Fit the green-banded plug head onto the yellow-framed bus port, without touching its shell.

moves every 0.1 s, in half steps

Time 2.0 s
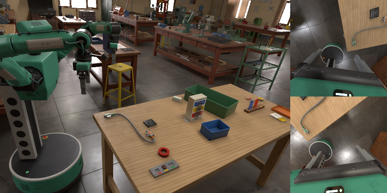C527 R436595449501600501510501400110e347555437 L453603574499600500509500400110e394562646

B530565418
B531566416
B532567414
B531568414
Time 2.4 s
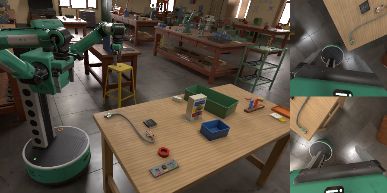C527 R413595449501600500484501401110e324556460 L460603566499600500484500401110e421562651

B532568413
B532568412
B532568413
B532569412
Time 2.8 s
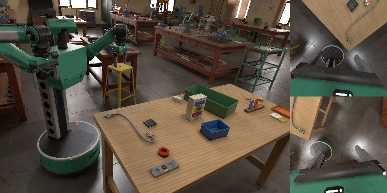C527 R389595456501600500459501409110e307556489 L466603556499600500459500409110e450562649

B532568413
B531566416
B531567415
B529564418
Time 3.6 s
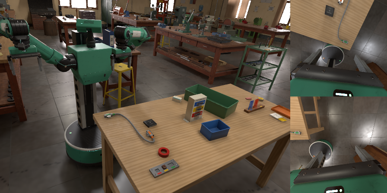C527 R354595483501600500421501438110e297556552 L469603537499600500421500438110e498562625

B524554432
B522551436
B521548439
B520546442
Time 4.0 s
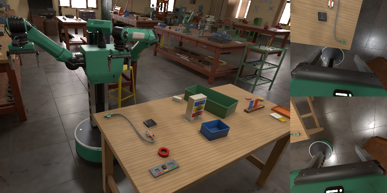C527 R345595498501600500411501454110e301556577 L467603529499600501411500454110e513562610

B518542447
B516538452
B515534457
B513530462
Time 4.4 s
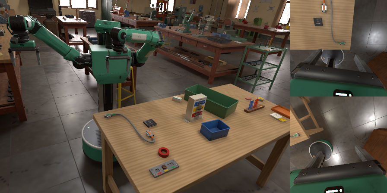C527 R340595510501600500406501467110e308556595 L465603523499600501406500467110e522562596

B511527466
B509522473
B507518478
B505514483
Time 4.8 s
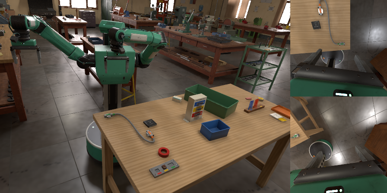C527 R338595516501600500403501474110e313556605 L464603520499600501403500475110e527562588

B503509489
B502505494
hold
hold
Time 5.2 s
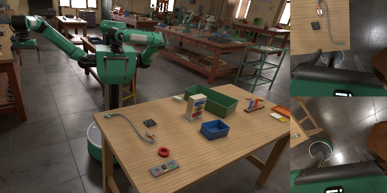C527 R337595518501600500403501476110e314556607 L463603520500600501403500476110e528562586

hold
hold
L490516516496496500460
L476538530494492498460
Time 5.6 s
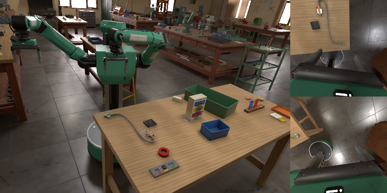C527 R337595518501600500403501476110e314556607 L462606522500600499403500474098e529562586

L466560540492488498460
L464576542492486498479e504500500
L466588542492488498500e498502498
L470590538492490498500e494508492
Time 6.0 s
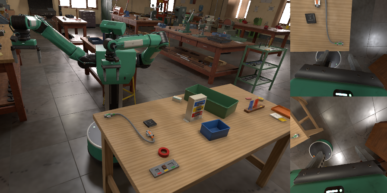C527 R337595518501600500403501476110e314555607 L454623530503600493406500466066e530562587

L474594534494490498500e490514486
L476596530494490498500e484516484
L478596526494490500500e480518482
L482598522494490498500e478520480
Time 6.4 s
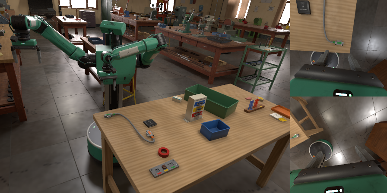C527 R337595518501600500403501476110e315556607 L449644536505599490409500458066e527565584

L486598518494492498500e474524476
L488600516494492498500e470528474
L492602512494490498500e468532472
L494600508494492498500e466534472
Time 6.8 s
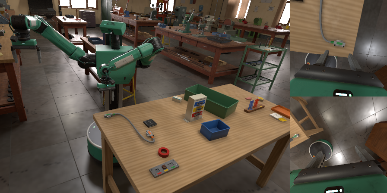C527 R337595518501600500403501476110e315555607 L446663538508599487412500453066e521570579

L498586504496494500500e472532476
L500568502498498500500
L502548500
L502532500
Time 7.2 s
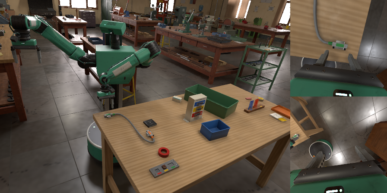C527 R337595518501600500403501476110e314555607 L446679539508599485413500451066e516576574

L502518500
L502508502
hold
hold
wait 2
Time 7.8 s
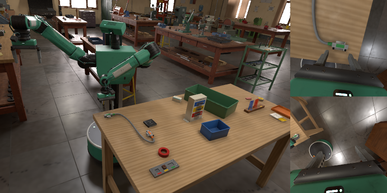C527 R337595518501600500403501476110e314555607 L446682538508599485413500451066e516578573

hold
L502496502
L502496504
hold
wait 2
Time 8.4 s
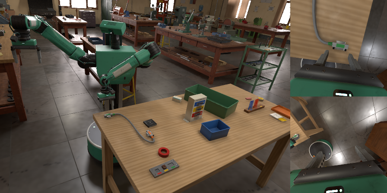C527 R337595518501600500403501476110e314555607 L446681539508599485413500451066e516577574

L502512500
L502526498498500502500
L500532496
L502530498498502502500
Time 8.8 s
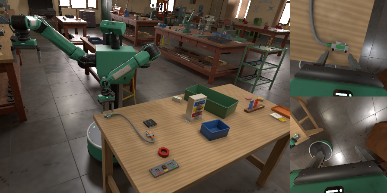C527 R337595518501600500403501476110e314555607 L446686538508598484413499451066e516580572

L502524500e492512494
L502514502
L502506502
hold
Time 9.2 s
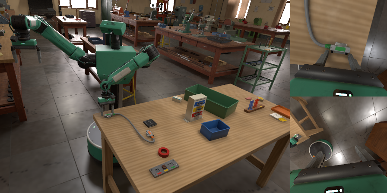C527 R337595518501600500403501476110e314556607 L446690538507598484412498452066e515582571

hold
L500498502500500500489
hold
hold
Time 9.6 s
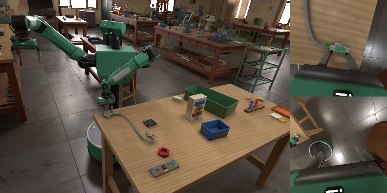C527 R337595518501600500403501476110e314556607 L446690538507598484412498452055e515582571

hold
L502498500
L504498496
L506498496
hold
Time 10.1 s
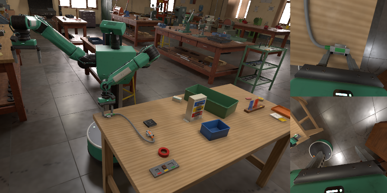C527 R337595518501600500403501476110e315555607 L447690537507598484412498452055e515582571

hold
L502500502500500500488
hold
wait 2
L500496502
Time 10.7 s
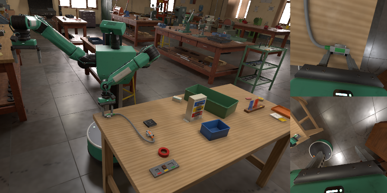C527 R337595518501600500403501476110e314555607 L447690537507598484412498452053e515582571

L500486502
L502474502
L502474502
L502482502
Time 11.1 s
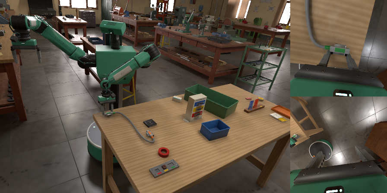C527 R337595518501600500403501476110e314556607 L447687537507598484412498452053e516580572

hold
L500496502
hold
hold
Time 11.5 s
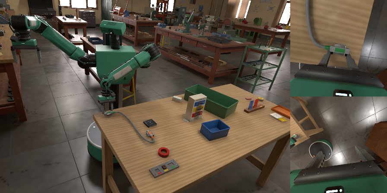C527 R337595518501600500403501476110e314556607 L447686537507598484412498452053e516580572

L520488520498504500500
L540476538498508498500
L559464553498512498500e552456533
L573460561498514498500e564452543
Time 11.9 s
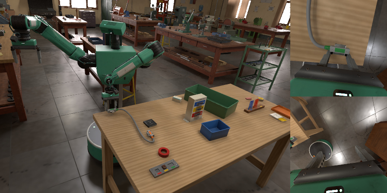C527 R337595518501600500403501476110e314555607 L454681543507598482410498457053e524574577

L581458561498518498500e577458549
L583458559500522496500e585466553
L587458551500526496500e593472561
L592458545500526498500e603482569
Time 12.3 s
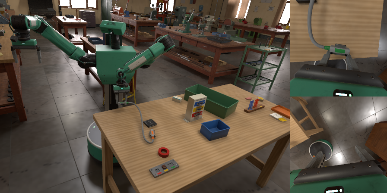C527 R337595518501600500403501476110e314556607 L471673555505598480404499472053e542566589

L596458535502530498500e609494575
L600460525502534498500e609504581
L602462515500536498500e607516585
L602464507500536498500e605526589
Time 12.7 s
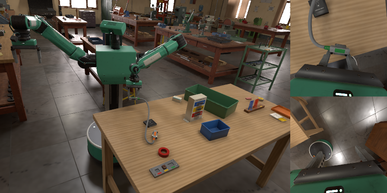C527 R337595518501600500403501476110e314556607 L492664560500598480400499496053e567566606

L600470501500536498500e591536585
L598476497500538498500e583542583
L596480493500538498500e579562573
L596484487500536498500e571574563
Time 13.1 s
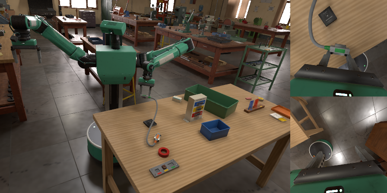C527 R337595518501600500403501476110e314556607 L512659560494598481403499524053e586576624

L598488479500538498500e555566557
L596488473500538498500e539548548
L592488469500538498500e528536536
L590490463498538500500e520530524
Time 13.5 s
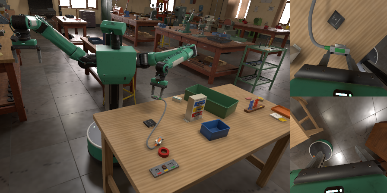C527 R337595518501600500403501476110e314556607 L533657554489598484413499549053e595588635

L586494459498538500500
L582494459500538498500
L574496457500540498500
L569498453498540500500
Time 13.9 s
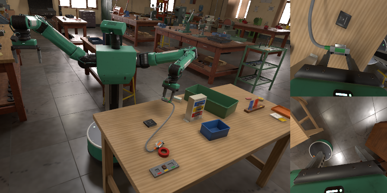C527 R337595518501600499403500476110e314556607 L550656545485598488431498572053e597593635

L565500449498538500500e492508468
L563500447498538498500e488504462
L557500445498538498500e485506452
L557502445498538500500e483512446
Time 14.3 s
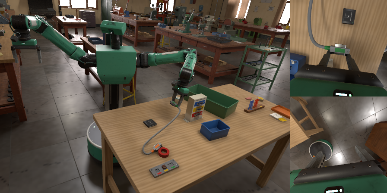C527 R337595518501600499403500476110e314556607 L564657533482598492454498589053e595595627

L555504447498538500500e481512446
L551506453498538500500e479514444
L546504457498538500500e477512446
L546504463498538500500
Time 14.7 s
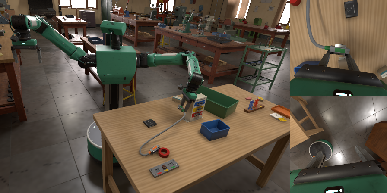C527 R337595518501600500403500476110e314556607 L575659522480598497480499598053e591598616

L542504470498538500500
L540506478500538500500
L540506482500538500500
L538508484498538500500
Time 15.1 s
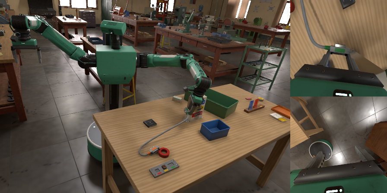C527 R337595518501600500403500476110e314556607 L585660516480598503508498600053e586601607

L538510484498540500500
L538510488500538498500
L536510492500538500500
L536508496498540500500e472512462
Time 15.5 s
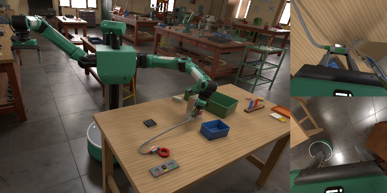C527 R337595518501600500403500476110e314556607 L593663513482598508536499593053e581606599

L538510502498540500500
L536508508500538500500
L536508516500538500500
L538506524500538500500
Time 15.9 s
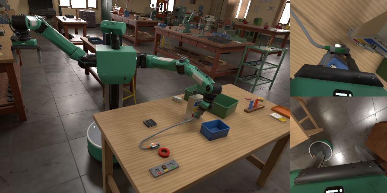C527 R337595518501600500403500476110e314556607 L600665513484598512558499582053e578608595

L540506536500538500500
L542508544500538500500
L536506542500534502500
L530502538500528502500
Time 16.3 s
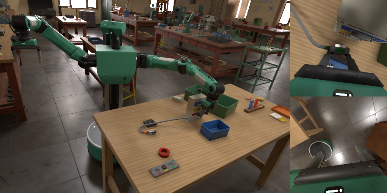C527 R337595518501600500403500476110e314556607 L610667521489598516579499561053e582609600

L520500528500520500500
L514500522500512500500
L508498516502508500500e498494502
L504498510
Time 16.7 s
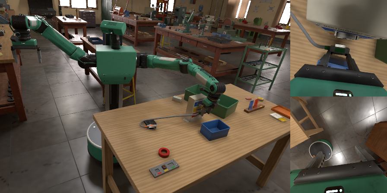C527 R337595518501600500403500476110e314556607 L613668526490598517585499552053e585608603

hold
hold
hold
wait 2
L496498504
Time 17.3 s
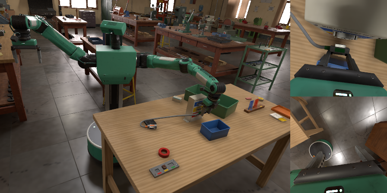C527 R337595518501600500403500476110e314556607 L613668526491598518586499552053e585608603

hold
hold
hold
L496496508498504500500
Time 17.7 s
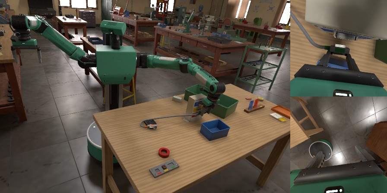C527 R337595518501600500403500476110e314556607 L613668526491598518586499552053e585608604

L494496514498506500500
L494496516
L494498514500504500500
L494498510500504500500
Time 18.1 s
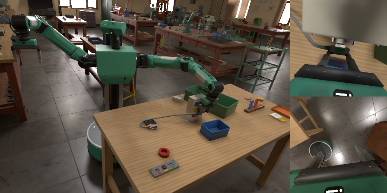C527 R338595518501600500403500476110e314556607 L612668528492598517587499549053e588607608

hold
hold
hold
L498496506
L498496510
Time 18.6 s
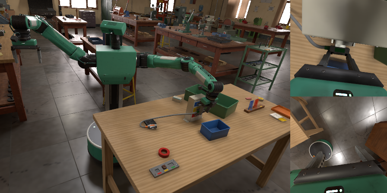C527 R337595518501600500403500476110e314556607 L612668529492598517587499549053e588606609

L496496512
L496498510
L496498508
L496498510502502502500
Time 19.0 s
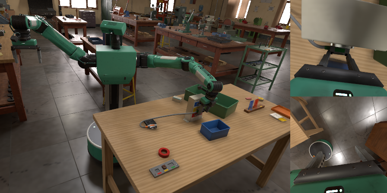C527 R338595518501600500403500476110e314556607 L611668530492598517587499549053e590606611

L494498512504502502500
L492498516
L490498520506502504500
L488498524
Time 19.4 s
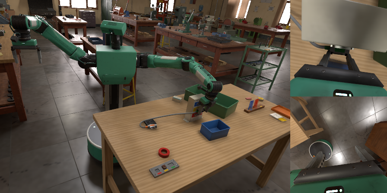C527 R338595517500600500403500476110e314556607 L611668531492598518587499549053e590606612

L486498524508502504500
L486498526
L488498524506502504500
hold
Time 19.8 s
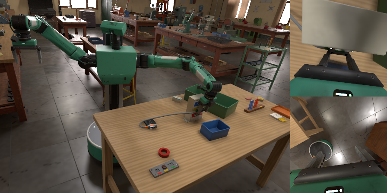C527 R338595517500600500403500476110e314556608 L610668532491598519587498549053e591606613

hold
hold
L488498524506502504500
L486498528
hold
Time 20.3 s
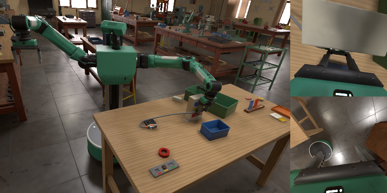C527 R338595517500600500403500476110e314556608 L610668532492598517587499550053e592605614

hold
L490498520506504504500
L494496512504504504500
L498496508504502502500
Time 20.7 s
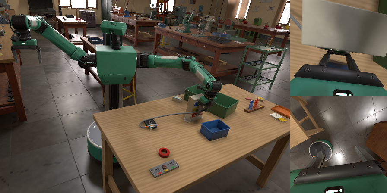C527 R338595518501600500403500476110e314556608 L610668532492598517587499550053e591606614

L500496504502502502500
L502496504
L502496504
hold
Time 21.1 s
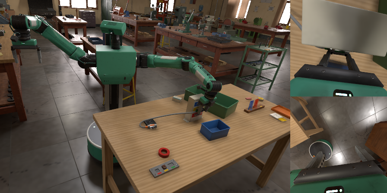C527 R337595518501600500403501476110e314556607 L610668532491598518587499550053e591606613

hold
L500496504502502500510
L500496506500502500513
hold
hold
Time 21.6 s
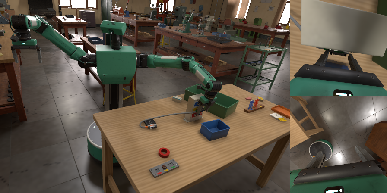C527 R338595518501600500403500476110e314556607 L610667532491598518587499549066e591606613

hold
hold
hold
L506496490
